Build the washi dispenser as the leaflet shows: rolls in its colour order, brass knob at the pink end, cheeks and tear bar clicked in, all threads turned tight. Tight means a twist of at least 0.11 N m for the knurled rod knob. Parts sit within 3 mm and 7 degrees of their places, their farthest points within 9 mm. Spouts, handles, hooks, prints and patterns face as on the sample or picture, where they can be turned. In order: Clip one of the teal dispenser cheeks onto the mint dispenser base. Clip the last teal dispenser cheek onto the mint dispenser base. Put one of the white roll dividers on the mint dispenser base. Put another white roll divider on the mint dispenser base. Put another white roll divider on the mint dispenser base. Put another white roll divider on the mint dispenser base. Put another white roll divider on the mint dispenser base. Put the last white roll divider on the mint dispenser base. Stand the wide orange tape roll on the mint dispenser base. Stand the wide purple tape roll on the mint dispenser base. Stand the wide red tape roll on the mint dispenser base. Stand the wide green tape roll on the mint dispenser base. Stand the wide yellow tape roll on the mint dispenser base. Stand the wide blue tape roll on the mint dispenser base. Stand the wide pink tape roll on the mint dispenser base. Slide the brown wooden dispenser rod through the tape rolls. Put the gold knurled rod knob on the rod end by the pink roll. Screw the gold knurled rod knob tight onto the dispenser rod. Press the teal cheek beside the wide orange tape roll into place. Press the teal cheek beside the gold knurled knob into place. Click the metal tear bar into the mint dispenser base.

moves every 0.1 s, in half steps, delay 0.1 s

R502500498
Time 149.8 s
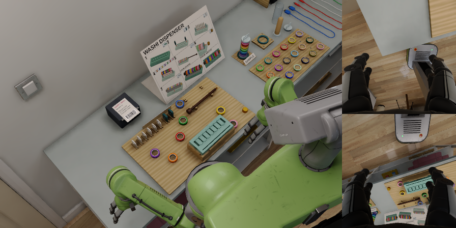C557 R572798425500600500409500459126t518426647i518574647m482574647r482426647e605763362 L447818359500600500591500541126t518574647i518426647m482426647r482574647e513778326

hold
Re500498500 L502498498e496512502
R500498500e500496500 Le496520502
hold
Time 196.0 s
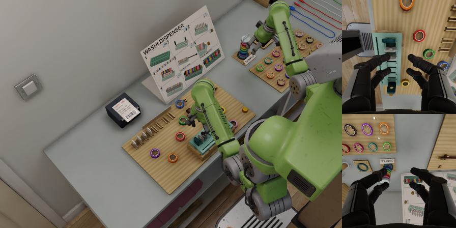C557 R580812544481596520426500432050t518467647i518533647m482533647r482467647e612782463 L511830450500600500431500573037t518526647i518473646m482474647r482526647e542783380

L375508524500500500500
L375514524
L377518524
L379524522
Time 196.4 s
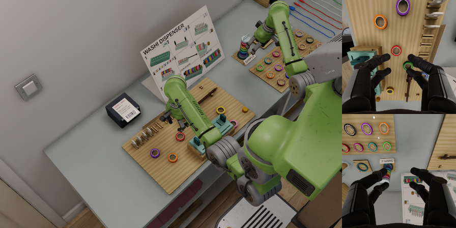C557 R580812544481596520426500432050t518467647i518533647m482533647r482467647e612782463 L485832456501600499431501573037t518526647i518473646m482474647r482526647e530779391

Re498502502 L385530522e425466549
Re500492500 L397536519e458478527
L425538515e446482534
L455538509e464488525
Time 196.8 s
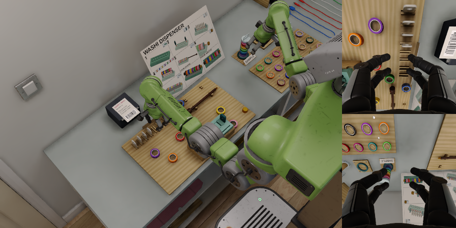C557 R580812544481596520426500432050t518467647i518533647m482533647r482467647e612782463 L463839461500600500431500573037t518526647i518473646m482474647r482526647e515774402

L480534505
L496534500
L502532498
L502530498
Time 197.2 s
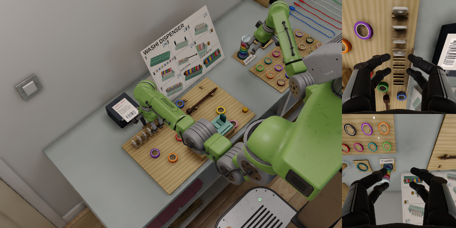C557 R580812544481596520426500432050t518467647i518533647m482533647r482467647e612781463 L459846462500600500431500573037t518526647i518473646m482474647r482526647e510772405

L502528498
L502522498
L502512498
L502504498
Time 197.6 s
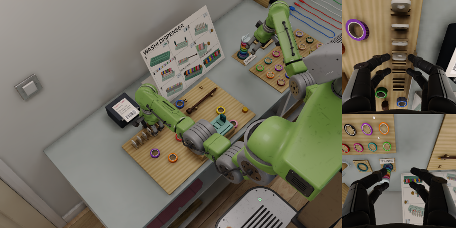C557 R580812544481596520426500432050t518467647i518533647m482533647r482467647e612781463 L459852462500600500431500573037t518526647i518473646m482474647r482526647e510774405

hold
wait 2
Lt500496500i500502500m500503500r500497500
L500498498t500494500i500504500m500505500r500495500
Li500504500m500505500r500495500
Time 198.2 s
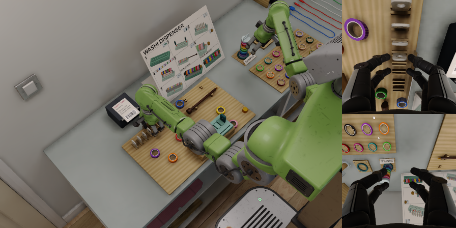C557 R580812544481596520426500432050t518467647i518533647m482533647r482467647e612781463 L459852462500600500431500573036t518525647i518473646m482474647r482526647e510775405

Li500504500
Lt500496499i500505499m500505499r500495499
Lt500490497i500512497m500512496r500488496
Lt500488496i500514495m500514495r500485495
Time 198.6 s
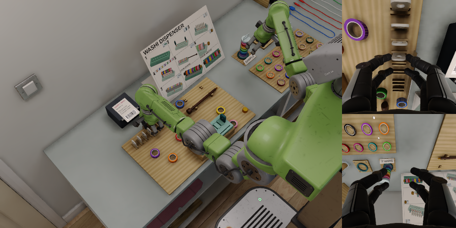C557 R580812544481596520426500432050t518467647i518533647m482533647r482467647e612781463 L459852462500600500431500573028t518521647i518477646m482480646r482520647e510774405

Lt500492497i500510497m500506498r500493497
Lt500495498i500507498m500498501r500502501
Lt500497499i500505499m500493503r500507503
L502494496t500498499i500503499m500493502r500507502
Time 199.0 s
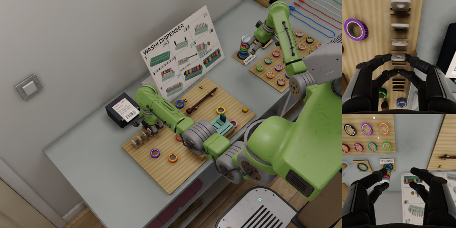C557 R580812544481596520426500432050t518467647i518533647m482533647r482467647e612781463 L459852462500600500431500573026t518519647i518478646m482490643r482510643e510775405

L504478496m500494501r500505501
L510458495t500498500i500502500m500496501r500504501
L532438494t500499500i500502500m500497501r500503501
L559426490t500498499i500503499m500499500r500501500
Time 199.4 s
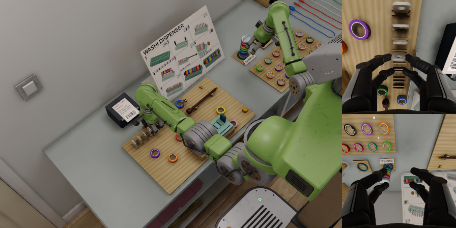C557 R580812544481596520426500432050t518467647i518533647m482533647r482467647e612781463 L459848462500600500431500573027t518520647i518477646m482482645r482517645e511774404

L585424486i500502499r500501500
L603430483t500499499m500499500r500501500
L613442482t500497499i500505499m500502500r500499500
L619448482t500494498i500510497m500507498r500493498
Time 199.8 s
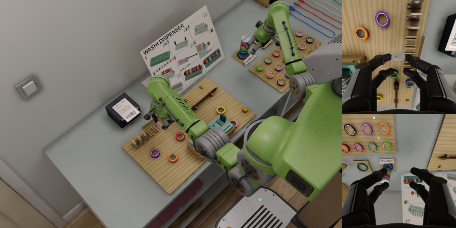C557 R580812544481596520426500432050t518467647i518533647m482533647r482467647e612781463 L475833459499600501431499573028t518520646i518476646m482481645r482518646e522776397

L621456482t500490497i500515495m500512496r500488496
L623464482
L625474482t500492498i500511497m500503499r500497499
L625484480t500494499i500508499m500496502r500503502
